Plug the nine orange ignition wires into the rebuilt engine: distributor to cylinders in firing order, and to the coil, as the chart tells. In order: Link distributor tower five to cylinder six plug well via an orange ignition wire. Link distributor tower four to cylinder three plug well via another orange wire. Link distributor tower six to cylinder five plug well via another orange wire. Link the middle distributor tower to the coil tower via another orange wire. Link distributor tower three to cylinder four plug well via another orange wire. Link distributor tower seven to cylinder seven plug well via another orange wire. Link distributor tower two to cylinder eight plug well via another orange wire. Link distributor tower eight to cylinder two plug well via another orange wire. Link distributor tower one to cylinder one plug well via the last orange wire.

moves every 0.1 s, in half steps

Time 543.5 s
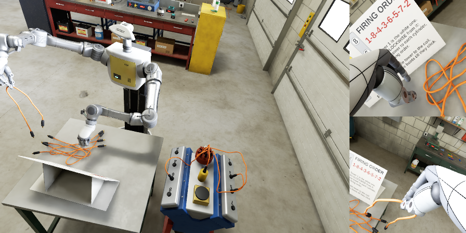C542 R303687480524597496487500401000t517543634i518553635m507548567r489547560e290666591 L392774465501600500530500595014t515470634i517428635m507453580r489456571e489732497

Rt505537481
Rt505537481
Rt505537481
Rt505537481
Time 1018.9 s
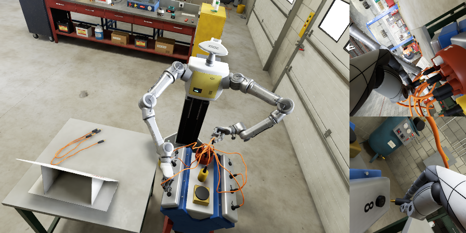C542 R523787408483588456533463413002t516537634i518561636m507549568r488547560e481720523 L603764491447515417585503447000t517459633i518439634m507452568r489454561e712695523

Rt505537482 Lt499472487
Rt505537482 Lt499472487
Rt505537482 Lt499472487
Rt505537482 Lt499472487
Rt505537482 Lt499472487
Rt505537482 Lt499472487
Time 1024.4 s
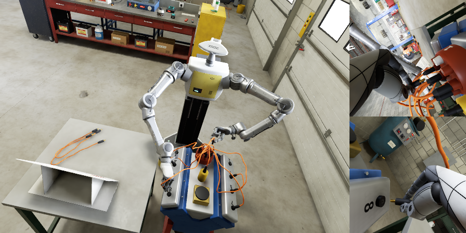C542 R523787408483588456533463413002t516537634i518562636m507549568r488547560e481720523 L603764491447515417585503447000t517458633i518439634m507452568r489454561e712695524

Rt505537482 Lt499472487
Rt505537482 Lt499472487
Rt505537482 Lt499472487
Rt505537482 Lt499472487
R501502502t505537482 L499504502t499472487
R502508501498500501500t505537482 L501512502499500502500t499472487
R505514503496502501500t505537482 L501520502497500503500t499472487
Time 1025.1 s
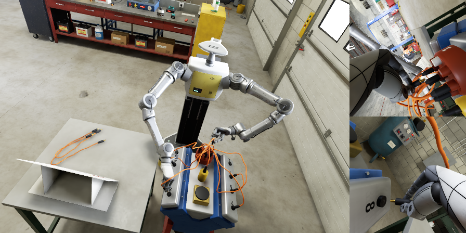C542 R523789408483588455533463414002t516537634i518562636m507549568r488547560e481721523 L603766491447514416585504447000t517458633i518439634m507452568r489454561e712696523

R505520503496504501500t505537482 L501526502495500503500t499472487
R507518502t505537482 L501530502493500504500t499472487
R509512502498502499500t505537482 L502528501495500503500t499472487
R505510503t505537482 L502524501497500503500t499472487
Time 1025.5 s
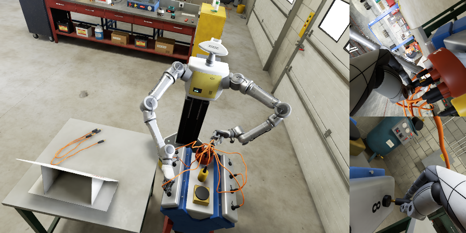C542 R525792408482587454532461413002t516537634i518562636m507549568r488547560e483726523 L604772491446510416584504446000t517459633i518439634m507452568r489454561e710702522

R505508503t505537482 L499520502497500503500t499472487i504526486
R504504501t505537482 L499516502t498477490i503522490m500500501
R504502501t505537482 L499512502t497482493i502517493r500500501
Rt505537482 L501510502t496488496i498511496m500500502r500501502
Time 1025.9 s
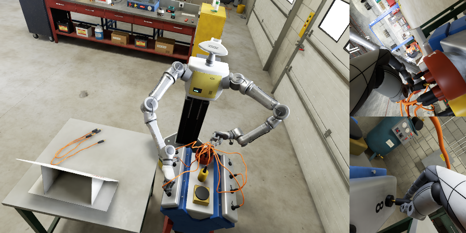C542 R525794407482587454532461414002t516537634i518562636m507549568r488547560e484727523 L604775491446508416584504446000t518455632i523444633m507452569r489454561e709706521

R501500502t505537482 L501508502t500496499i496502499m500501503r500501503
R501500502t505537482 Lt500494499i499504499m500501503r500501503
Rt505537482 L499500502t499505502i498493502m500501510r500502509
Rt505537482 Lt500502502i499497502
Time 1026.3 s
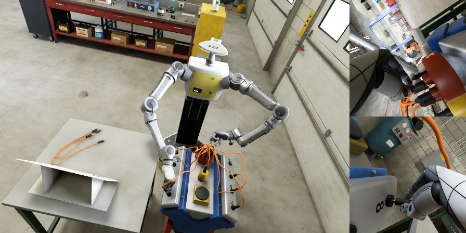C542 R525794407482587454532461414002t516537634i518562636m507549568r488547560e484728523 L604776491446508416584504447000t518456633i518442634m507453574r489456566e709707521

Rt505537482 Lt500499502i500499502
R499498502t505537482 Li500502501
Rt505537482 Lt501496500i501505500
Rt505537482 Lt501491497i501508497r500500499
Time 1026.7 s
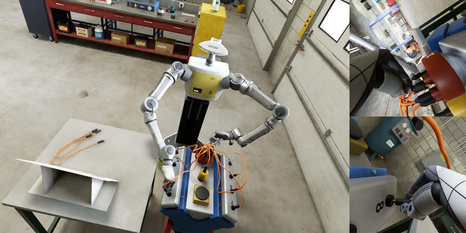C542 R525794407482587454532461414002t516537634i518562636m507549568r488547560e484728523 L604776491446508416584504447000t517456635i518442636m507453580r489457572e709707521

R501498502t505537482 Lt503478491i504521491m500500497r500500497
Rt505537482 Lt504466483i506532483
Rt505537482 Lt504465481i507534481m500500496r500500497
Rt505537482 Lt506472485i506528485m500500497r500500497
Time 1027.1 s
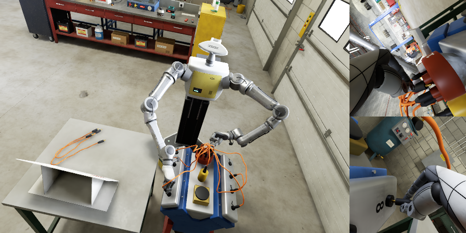C542 R525794407482587454532461414002t516537634i518562636m507549568r488547560e484728523 L604776491446508416584504447000t518453634i518443635m507453576r489457568e709707521

Rt505537482 L501498504t504482490i504519490m500500499r500500499
Rt505537482 L504496507t500502497i501500498m500500502r500500502
Rt505537482 L505494513t497518500i499484501m500500505r500500504
Rt505537482 L506494517499498498500t497520501i499481502m500500502
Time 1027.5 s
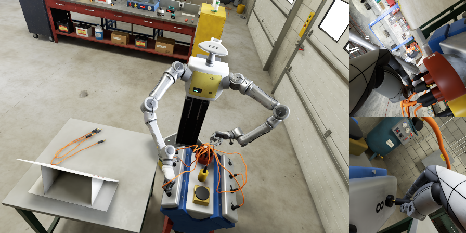C542 R525794407482587454532461414002t516537634i518562636m507549568r488547560e484728523 L605775492447508416585504447001t517462633i518436635m507453579r489457570e710706522

Rt505537482 L506494515500494494500i498484502m500500502
Rt505537482 L501496512501490489500t499507500
Rt505537482 L498498507502488485500t500501500i499499500
Rt505537482 L493498504502486485500t500499500
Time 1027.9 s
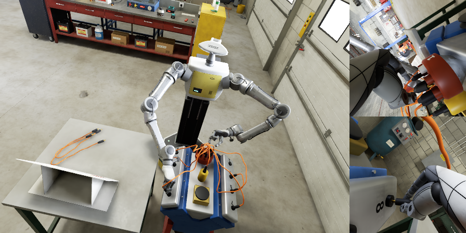C542 R525794407482587454532461414002t516537634i518562636m507549568r488547560e484728523 L605775494454514412588497453018t515473634i516425636m507453580r489457571e712706524

Rt505537482 L492496502502486485500
Rt505537482 L493498504502486483500t500499500
Rt505537482 L493498504502486483500
Rt505537482 L491498504502486483500t500499500
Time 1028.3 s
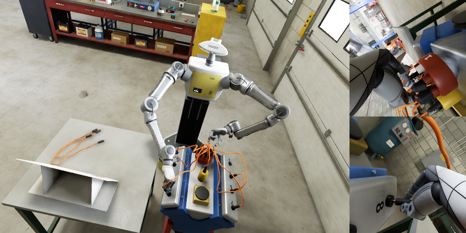C542 R525794407482587454532461414002t516537634i518562636m507549568r488547560e484728523 L604775494465520409592487462017t515472634i516425636m507453580r489457571e713709525

Rt505537482 L491498504502486483500e481504482
Rt505537482 L491498504502484483500e475502475
Rt505537482 L492498502502484483500e473500474
Rt505537482 L492498502502484483500e468500471
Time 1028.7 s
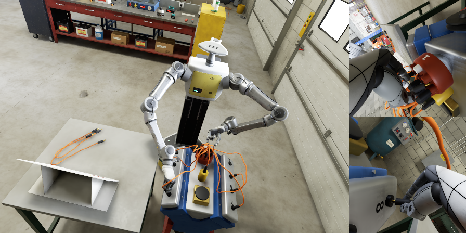C542 R525794407482587454532461414002t516537634i518562636m507549568r488547560e484728523 L603776494478526406593476472016t515471634i516425636m507453580r489457571e709709521

Rt505537482 L493498504502486483500
Rt505537482 L493498504502486483500
Rt505537482 L492498502502484485500
Rt505537482 L492500502502484485500
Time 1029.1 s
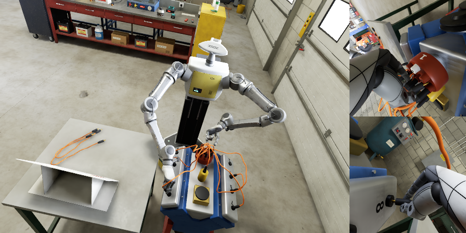C542 R525794407482587454532461414002t516537634i518562636m507549568r488547560e484728523 L602776494491529405592466481016t515471634i516425636m507453580r489457571e702709515

Rt505537482 L493500504501490487500
Rt505537482 L497498505502494491500
Rt505537482 L499498504
Rt505537482 L499498502500498500500
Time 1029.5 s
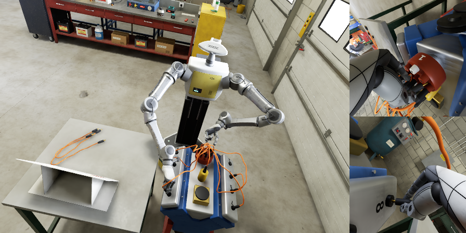C542 R525794407482587454532461414002t516537634i518562636m507549568r488547560e484728523 L602776494496531405591461484016t515471634i516425636m507453580r489457571e697710512

Rt505537482
Rt505537482
Rt505537482
Rt505537482 L501498502
Rt505537482
Rt505537482
Rt505537482 L500500500
Rt505537482 L498500494
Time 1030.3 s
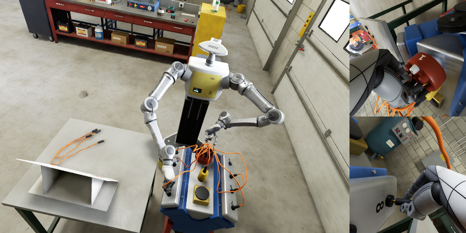C542 R525794407482587454532461414002t516537634i518562636m507549568r488547560e484728523 L602776494496530405591461484016t515471634i516425636m507453580r489457571e697710512

Rt505537482 L497502488
Rt505537482 L498504484
Rt505537482 L498504484
Rt505537482 L498502484e493490496
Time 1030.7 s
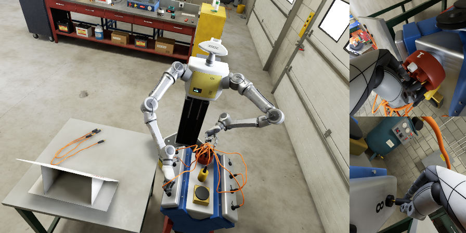C542 R525794407482587454532461414002t516537634i518562636m507549568r488547560e484728523 L602777490496530405591461484016t515471634i516425636m507453580r489457571e697709512

Rt505537482 L496502485
Rt505537482 L498502486
Rt505537482 L499502488
Rt505537482 L499500490
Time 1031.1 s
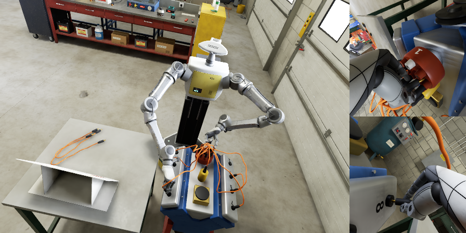C542 R525794407482587454532461414002t516537634i518562636m507549568r488547560e484728523 L601778487496530405591461484016t515471634i516425636m507453580r489457571e697708511

Rt505537482 L498500494
Rt505537482
Rt505537482
Rt505537482
Rt505537482
Rt505537482 Lt500499501i500504500
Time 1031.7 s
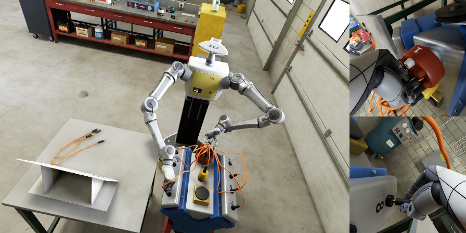C542 R525794407482587454532461414002t516537634i518562636m507549568r488547560e484728523 L601778486496531405591461484016t515471634i516425636m507453580r489457571e697708511

Rt505537482 Lt500497501i500506500
Rt505537482 Lt501496500
Rt505537482 Lt501495500i501506500
Rt505537482 Lt501495500i501506500
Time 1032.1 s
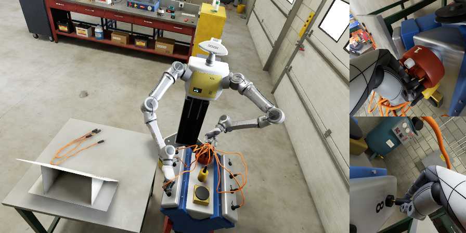C542 R525794407482587454532461414002t516537634i518562636m507549568r488547560e484728523 L601778486496531405591461484008t516467634i517432636m507453580r489457571e697708511

Rt505537482 Lt501496500i501506500
Rt505537482 Lt501495500i501506500
Rt505537482 Lt500499500
Rt505537482 Lt503487496i502514495m500500499r500500499
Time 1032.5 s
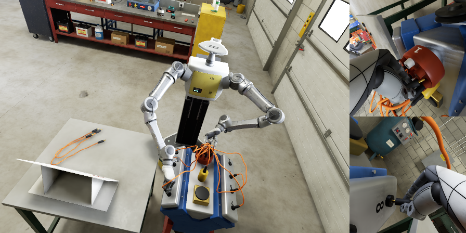C542 R525794407482587454532461414002t516537634i518562636m507549568r488547560e484728523 L601778486496531405591461484004t516465635i518436637m507453580r489457571e697708511

Rt505537482 Lt505474490i504526487m500500497r500500497
Rt505537482 Lt508463483i507535480m500500496
Rt505537482 Lt507465483r500500497
Rt505537482 Lm500500497r500500497
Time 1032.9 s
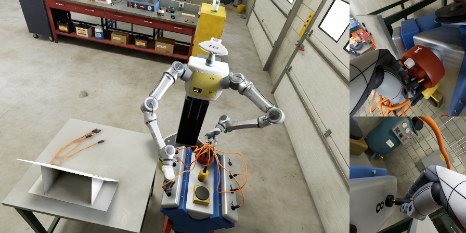C542 R525794407482587454532461414002t516537634i518562636m507549568r488547560e484728523 L601778486496531405591461484001t516463634i517439635m507453576r489457567e697708511

Rt505537482 Lt507465483i507533482m500500497r500500497
Rt505537482 Lt504465483i507534482m500500497r500499497
Rt505537482 Lt504465484m500500497r500499497
Rt505537482 Lt504465484m500500497r500499497
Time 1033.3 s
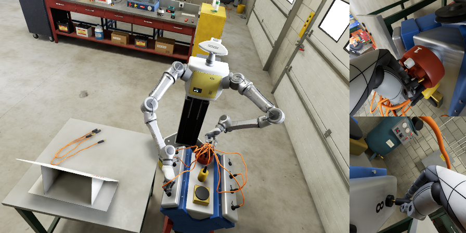C542 R525794407482587454532461414002t516537634i518562636m507549568r488547560e484728523 L601778486496531405591461484001t516463634i517439635m507453573r489456564e697708511

Rt505537482 Lt504465484m500500497r500499497
Rt505537482 Lt504465483m500500497
Rt505537482 Lt504465483m500499497r500499498
Rt505537482 Lt504465483r500498499
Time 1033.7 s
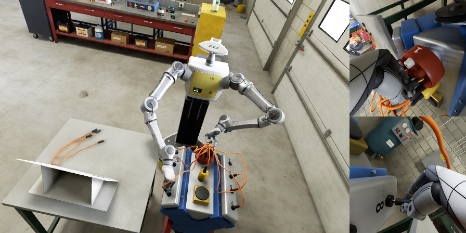C542 R525794407482587454532461414002t516537634i518562636m507549568r488547560e484728523 L601778486496531405591461484002t516463634i517439635m507452569r489455561e697708511

Rt505537482 L499496502t504465483
Rt505537482 L498492501t504465484
Rt505537482 L496486501t504465484
Rt505537482 L494482500t504465483
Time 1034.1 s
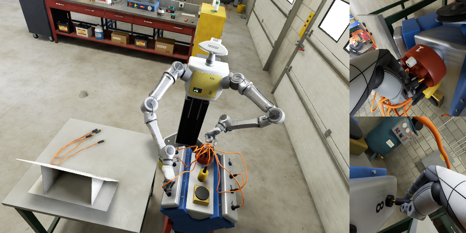C542 R525794407482587454532461414002t516537634i518562636m507549568r488547560e484728523 L601776486496531405591461484002t516463634i517439635m507452568r489453560e696707511

Rt505537482 L492480500t504465483
Rt505537482 L492478502t504465483
Rt505537482 L493478504t504465483
Rt505537482 L495478505t504465483
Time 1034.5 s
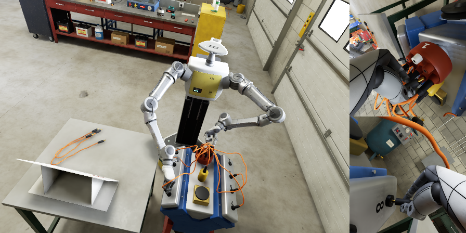C542 R525794407482587454532461414002t516537634i518562636m507549568r488547560e484728523 L599772486496531405591461484002t516463634i517439635m507452568r489453560e696704510

Rt505537482 L496476507t504465483e490482494
Rt505537482 L496478509t504465483
Rt505537482 L496484507t504465483
Rt505537482 L497488505498498501500t504465483
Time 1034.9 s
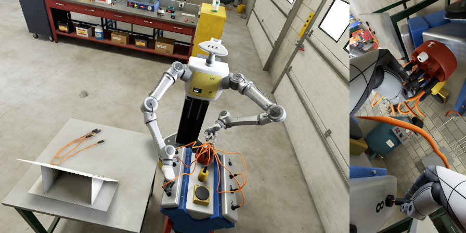C542 R525794407482587454532461414002t516537634i518562636m507549568r488547560e484728523 L598768487496531405591461484002t516463634i517439635m507452568r489453560e695701510

Rt505537482 Lt504465483
Rt505537482 Lt504465483
Rt505537482 Lt504465483
Rt505537482 Lt504465483
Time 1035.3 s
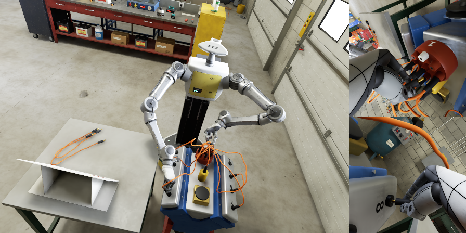C542 R525794407482587454532461414002t516537634i518562636m507549568r488547560e484728523 L598768487497530405591461485002t516463634i517439635m507452568r489453560e694702509

Rt505537482 L501498502500502500500t504465483
Rt505537482 L501494504499506504500t504465483
Rt505537482 L505490503499510511500t504465483
Rt505537482 L509484504496514517500t504465483
